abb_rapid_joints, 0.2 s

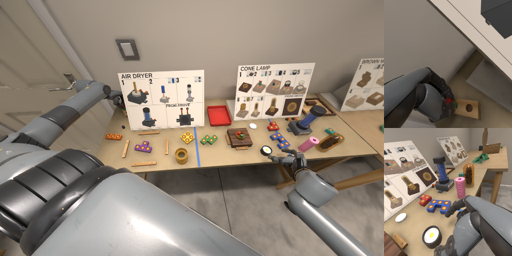R joints 8 65 -47 124 -4 -51 139, 534 -185 54, 42 57 -71, 74 -67 -10, 43, tips 17 6 123, 27 87 125, 6 44 75, -13 41 67. L joints -19 70 16 84 74 -47 -3, 436 693 52, 0 0 -100, -97 -26 0, 5, tips 17 -36 123, 25 -58 124, 6 -56 124, -13 -40 61. Torso joints 700. Base. Head 28 52. Camera 116 36 588, 54 29 -79, 48 -88 0
T_ROB_R: MoveAbsJ [7.7,64.5,-47.2,124.1,-4.5,-51.0,138.6], vmax, fine, tool0;
T_ROB_R: g_MoveTo 43.1;
T_ROB_R: Set_thumb [16.8,5.7,123.1];
T_ROB_R: Set_index [27.2,86.7,125.0];
T_ROB_R: Set_middle [5.6,44.0,74.8];
T_ROB_R: Set_ring [-13.1,40.5,67.0];
T_ROB_L: MoveAbsJ [-19.4,69.7,15.6,83.6,73.8,-47.3,-2.6], vmax, fine, tool0;
T_ROB_L: g_MoveTo 5.0;
T_ROB_L: Set_thumb [17.2,-35.8,122.7];
T_ROB_L: Set_index [24.5,-58.2,124.0];
T_ROB_L: Set_middle [5.6,-56.5,124.2];
T_ROB_L: Set_ring [-13.2,-40.2,60.9];
Set_torso [699.6];
Set_base [0.0,0.0,0.0];
Set_head [28.4,51.8];

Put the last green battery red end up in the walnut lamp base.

T_ROB_R: g_MoveTo 42.9;
T_ROB_R: Set_thumb [16.9,5.8,123.1];
T_ROB_R: Set_index [27.1,86.7,124.9];
T_ROB_R: Set_middle [5.6,44.3,74.8];
T_ROB_R: Set_ring [-13.1,40.4,67.3];
T_ROB_L: g_MoveTo 0.0;
T_ROB_L: Set_thumb [18.2,-45.8,119.7];
T_ROB_L: Set_index [24.5,-52.1,122.0];
T_ROB_L: Set_middle [5.6,-50.6,122.2];
T_ROB_L: Set_ring [-13.2,-40.2,57.9];
